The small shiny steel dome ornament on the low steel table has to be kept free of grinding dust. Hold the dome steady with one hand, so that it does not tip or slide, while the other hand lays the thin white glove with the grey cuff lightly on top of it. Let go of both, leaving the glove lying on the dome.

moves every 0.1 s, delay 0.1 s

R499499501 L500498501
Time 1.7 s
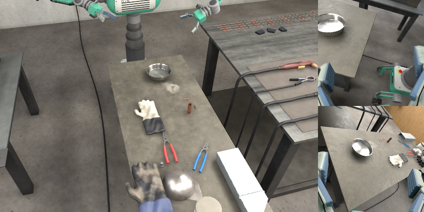C543 R429691640583534457466471411116e306669696 L547716671416543466450464579116e610661767

B500498502
B498494507
R499498501 L499499501 B496489514
B495482521
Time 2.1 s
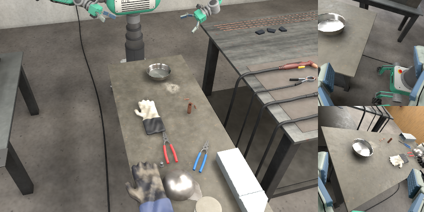C543 R430691640584535459468471410116e305669693 L547716673417543465448464578116e608661770

B494476529
B492470536
B490465542
B489460548
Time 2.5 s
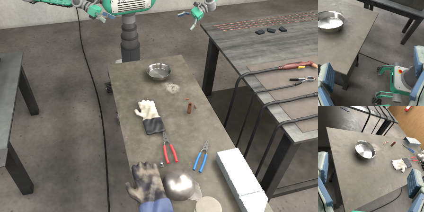C543 R430691638588535467477471407116e299670679 L543716683421543457441464572116e594660784

B488455555
B488451561
B487446566
B486442570
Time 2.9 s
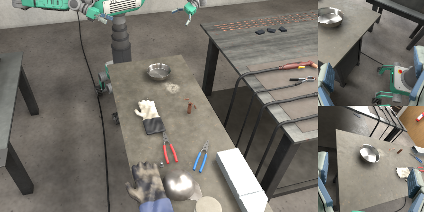C543 R430691634592535483493471405116e295670652 L534716698430543444429464561116e566660806

B485438574
B485436578
B484432582
R498499499 B484430584
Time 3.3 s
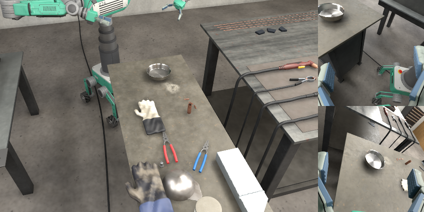C543 R431691629594535504515471406116e296670616 L518716714444543429417464544116e526660828

B484429586
B484428588
B483427589
B483427588
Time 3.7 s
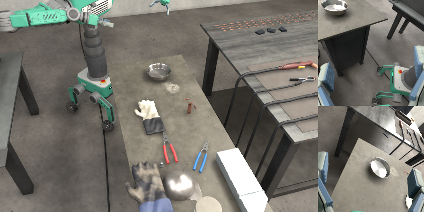C543 R434691624590535527538471412116e306669578 L497716729464543417409464522116e476661840

B484427587
B484428587
B484430585
B484432582
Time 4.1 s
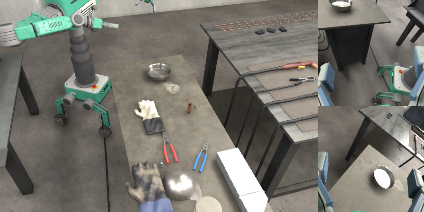C543 R438691620580534549559471424116e326669543 L472716736485543411407464498116e424661840

B485434579
B486438576
B486441572
B486445567
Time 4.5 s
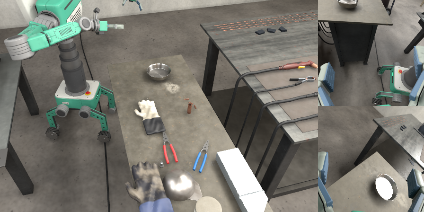C543 R442691617567534565574471439116e350669518 L450716738505543410409464477116e380661829

B487449562
B489454556
B489458550
B490463544
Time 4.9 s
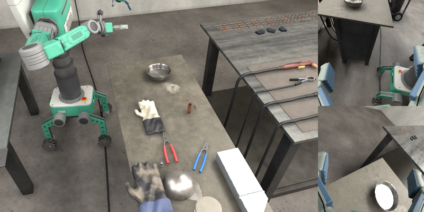C543 R446691615555534576583471453116e372669502 L433716736520543412414464462116e349661814

B492469538
B493475532
B494481524
B496487516
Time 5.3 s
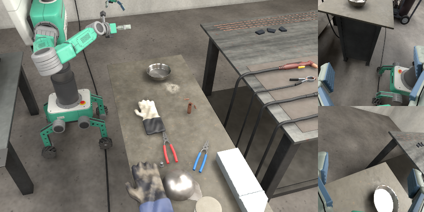C543 R448691614548534581587471461116e385669495 L424716734529544415418464455116e332661803

B498493509
B499496503
B500494500
B500488500
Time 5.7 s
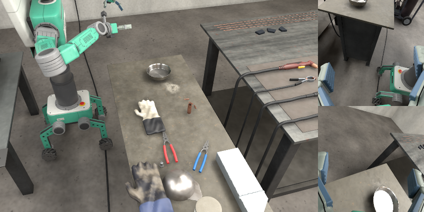C543 R448691615547535581588471462116e387669494 L422716734530543415419464453116e330661801

B500481500
B500473500
B500466500
B500461500
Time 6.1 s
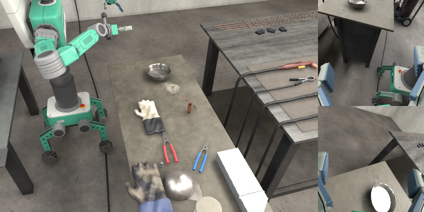C543 R450691606547535581588470462116e389670483 L425716724530543415419464453116e333660790

B500456500
B500450500
B500445500
B500441500
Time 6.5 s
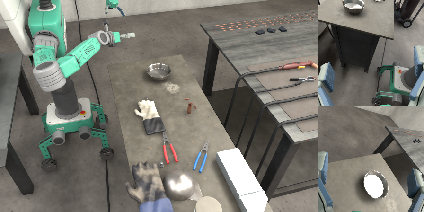C543 R456691585547534581588471462116e394670463 L430716704530543415419464453116e338660770

B500437500
B500433500
B500429500
B500427500
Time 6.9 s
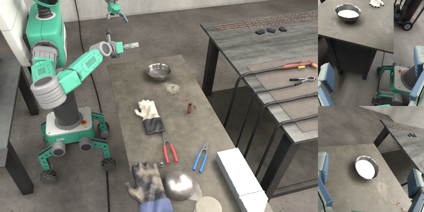C543 R462691558547534581588471462116e401670437 L436716677530543415419464453116e344660744

B500425500
B500424500
B500424500
B500424500
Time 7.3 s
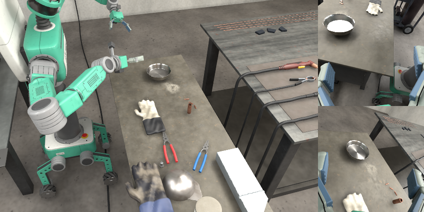C543 R470691527547534581588471462116e409669406 L444716646530543415419464453116e352661713

B500425500
B500426500
B500428500
B500431500
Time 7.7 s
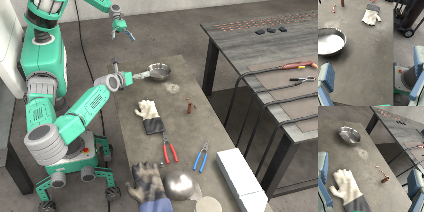C543 R477691497547534581588471462116e416669376 L451716616530543415419464453116e359661683

B500435500
B500438500
B500442500
B500448500
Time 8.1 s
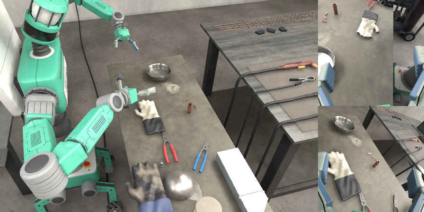C543 R484691471547534582588471462116e423669351 L458716590530543415419464453116e365661658

B500453500
B500458500
B500464500
B500471500
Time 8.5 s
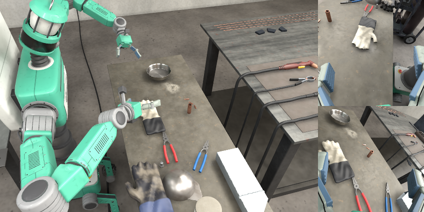C543 R488691453547534582588471462116e427669333 L462716572530544415419464453116e370661640

B500478500
B500485500
B500491500
B499494500
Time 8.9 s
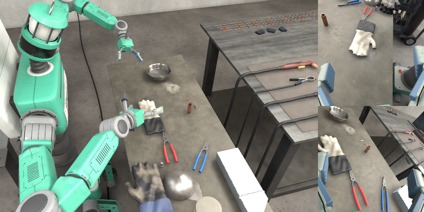C543 R490691447547534582588471462116e429668327 L464716566530544415419464453116e371661633

B497489500
B493477500
B489463500
B485451500
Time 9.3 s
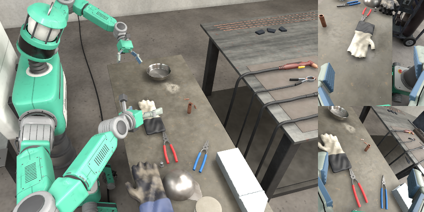C543 R489691441547535581588470463116e428669317 L463717560530542415419464454116e371661625

B483443500
B481438500
B481438499
L499499501 B481442499
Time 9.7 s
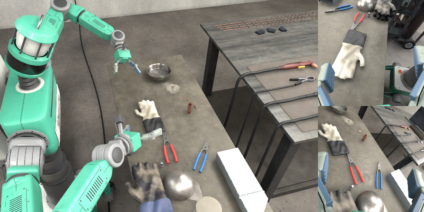C543 R488691412547534582588471462116e426671291 L462716530530544415419464453116e371660598

B483447500
B486455500
B489465500
B493478500
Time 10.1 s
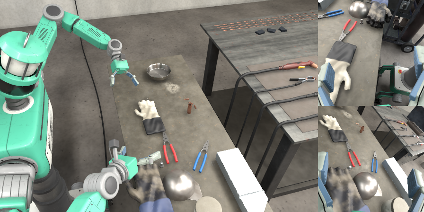C543 R487691390547534582588471462116e426669271 L461716509530544415419464453116e369661578

B497490500
hold
hold
hold
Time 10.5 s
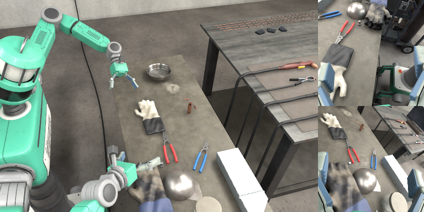C543 R487691389547535581588471462116e426667269 L461716509530543415419464453116e368661576

hold
hold
hold
hold
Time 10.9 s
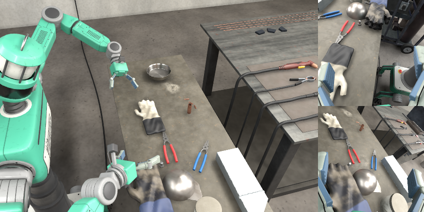C543 R487691389547534581588471462116e425669268 L461716508530543415419464453116e369661575

hold
hold
hold
L500500500501501500500
L502503501504503499500e508500499
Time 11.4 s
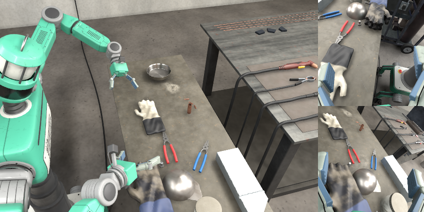C543 R487691389547534581588471462116e425669268 L461716508530543415419464453116e369660575

L504507502508506498500e512502499
L508511504512509497500e519503498
L512516506515511497500e526504496
L516520508518513497500e531506495
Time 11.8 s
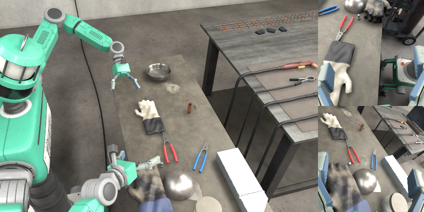C543 R486691389547534581588471462116e425669268 L464720509523553419413473458116e376662574

L519523510520513497500e534510494
L523523512521513497500e536514493
L526524513521511497500e536517492
L528524514520509497500e534520492
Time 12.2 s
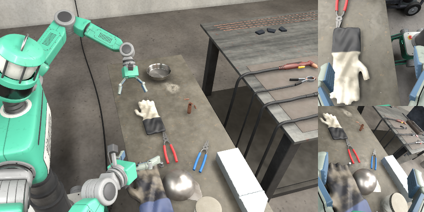C543 R487691389547534581588471462116e425669268 L473730514511574433406487470116e390667572

L527522514518507497500e528521493
L524519514516504497500e525520493
L520515512513502498500e521517493
L514511509510501498500e515514495
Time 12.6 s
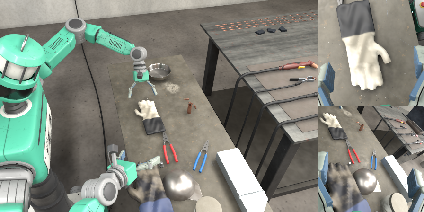C543 R487691389547534581588471462116e425669268 L484740519509588452403497476116e400675569

L508506506506501499500e508510497
L503502503
hold
hold
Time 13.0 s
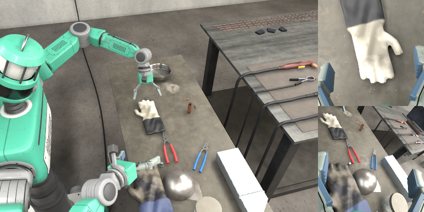C543 R487691389547534581588471462116e425669268 L488742521509591459403500478116e402678568

hold
hold
L498498499
L498497499
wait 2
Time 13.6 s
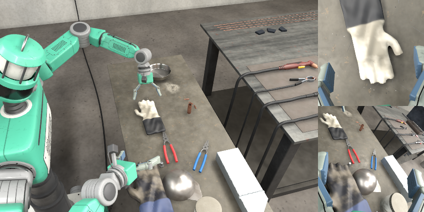C543 R487691389547534581588471462116e425669268 L487742521509591459403500477116e402677568

hold
R500500500500501501500 L500505499500499500495
R501502501500502502492e505498503 L501513497500499499483
R503505503500503504500e509497505 L503524494
R505508504500505506484e512494508 L504531493500499500487
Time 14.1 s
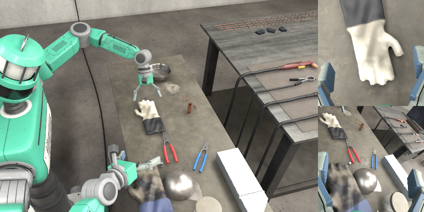C543 R487692389548535581588473460116e427669269 L488746520510591459403500477100e403679568

R508510506500506508500e515488511 L504531495
R509513507499508510490 L502527497
R510514507499509511500 L500521499
R509514507499509511491 L499515500500500499460
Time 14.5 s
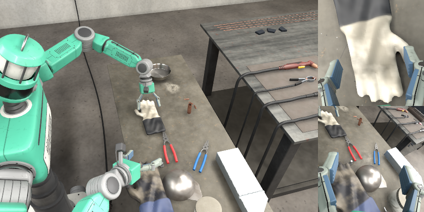C543 R491698392550542576586483452090e433664274 L489759518510591459403500476097e407684566

R510514507500508510500 L499507500500500499460
R510514507499509510491 L499501500500500500460
R510515506498509511500 L499499500500500500490
R510515506497509510492 L499500500500500500490
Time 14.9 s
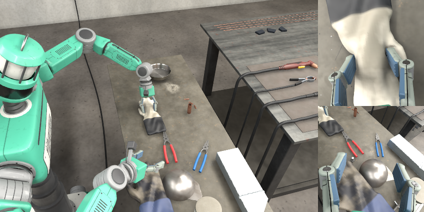C543 R496704395552551569581496441072e441659280 L489761518510591459403500476045e407685566

R510515506497509510500 L499500500500500500490
R509516506496510510491 L499500500500500500490
R509515505495510509500 L499500500500500500490
R508514504495509508492 L499499500500500500490
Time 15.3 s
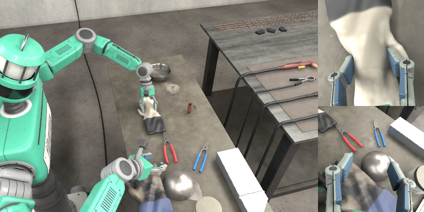C543 R500711397553562559572504431055e448653289 L490761518510590459403500476044e407685566

R508515503495509508500 L499499500500500500490
R508515503494510509492 L499498500500500500490
R508514503493510508500 L499494500499500500490
R507514502492509508493 L498487499496500499490e495502503
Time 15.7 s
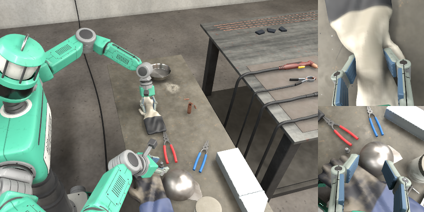C543 R504718398551572546561507421038e454648299 L490761518510590459403500476038e407684566

R507514501492509508500 L499475498492500497490e491504506
R507513502492509507492 L500465497488500496490
R507513502493509507500 L501459495485500496490
R507513501493509507495 L501458493483500496490
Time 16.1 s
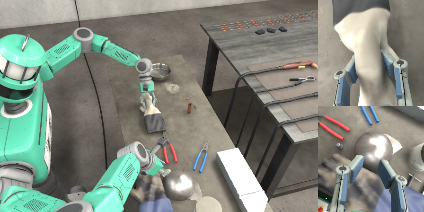C543 R508724400548582531550504413023e459644310 L490751517514584447403500476022e402685569

R506511501494508506500 L501459490482500495491
R504509501495506505500 L502461489482500495491e491510505
R502506500497504504500 L501464489484500496490
R502503499498502502500 L501468491486500497490
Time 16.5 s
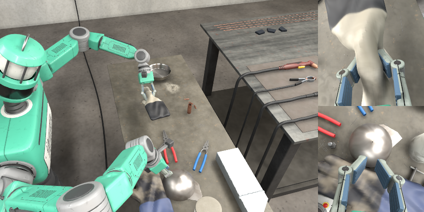C543 R510729400543588520540501408017e462643318 L491735514518567428403501476021e398687571

R501501499499501501500 L501476493489500497490
L500484495493500498494
L500492497497500499494
hold
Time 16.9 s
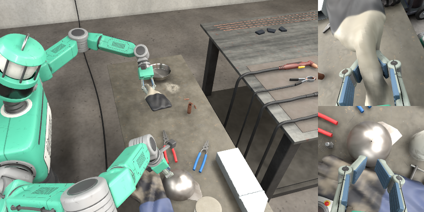C543 R511730400541589518539500408017e463643319 L491726512520556420403500476005e397688572

hold
hold
L499498499500500500490
hold
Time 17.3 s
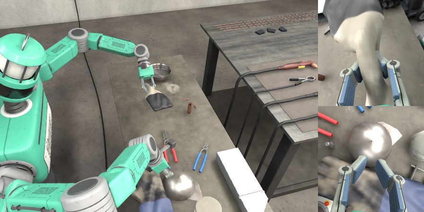C543 R511730400541589518539500408017e463643319 L491726512520556420403500476004e397688572

hold
hold
hold
R499498498
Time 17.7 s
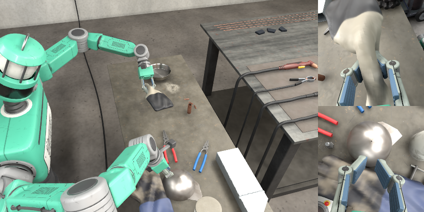C543 R511730400542589518539500408017e463643319 L491726512520556420403500476003e397688572

R498498497 L500498498
R498498497
hold
L499499498
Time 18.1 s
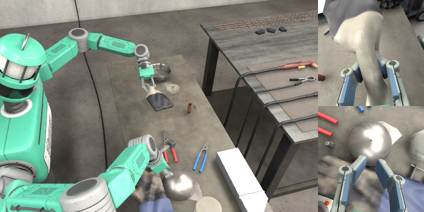C543 R511730400542589518539500408017e462643319 L491726511520556420403500476002e397688572

hold
hold
hold
hold
L499498499
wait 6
R499505499 L502499493
R498514499 L505500485500501500500
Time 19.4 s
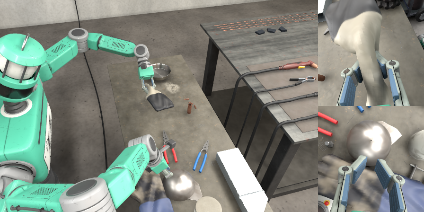C543 R511731400542589518539500408017e463643319 L492726511521556420403500475002e397688572

R497527499 L511503471502502501500
R496535499 L516505460503502501500e530500483
R495535499 L519506451503503500500e536503478
R496528499 L520506448503503500500e538502474
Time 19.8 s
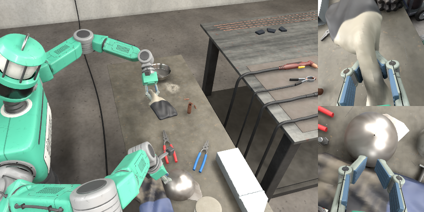C543 R509744400541589518539500408017e467649322 L498729496517559421402500479002e408687565

R497520499 L521506446503503500500e539500470
R498517499 L521507447503503500500e540500466
R499514499 L521507447503503501500e539499462
R499511499 L521507447503502501500e538500459
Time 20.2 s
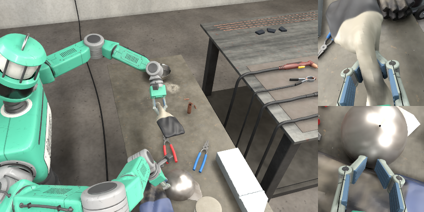C543 R509752400542589518539500408018e470654323 L507733474513562423401500484002e424687552

R499506499 L520506447504502500500e534502458
R499506499500500500497 L520506447503503500500
L519508447503502500500
L517508447502502500500
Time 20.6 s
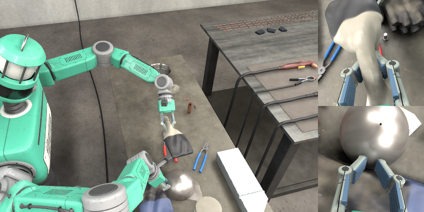C543 R509752400543588518539500408017e470654323 L515736452509565425401499487002e437687534

R499506499499500502496 L513508445502501500500e522506452
L510509446e519510454
L507508453
L505507463
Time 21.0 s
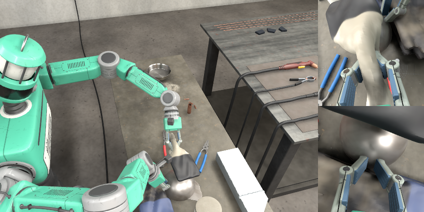C543 R509752400543588518539500408014e471654324 L520739429508567426401499488002e444689515

L503513473
R499505499 L502514480
L501515487
L500512492
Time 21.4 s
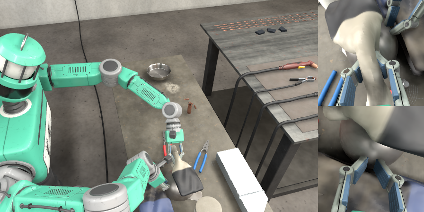C543 R509752400543588518539500408014e471654323 L521746420508567426401499488002e446693506

L500507497
hold
L499500500
hold
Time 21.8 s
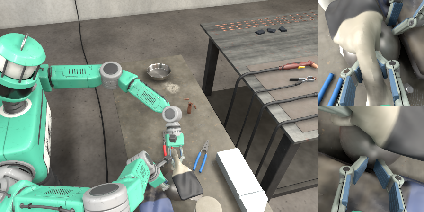C543 R509752400543588518539500408014e471654323 L521748419509567426401500488002e447694505

hold
hold
hold
hold
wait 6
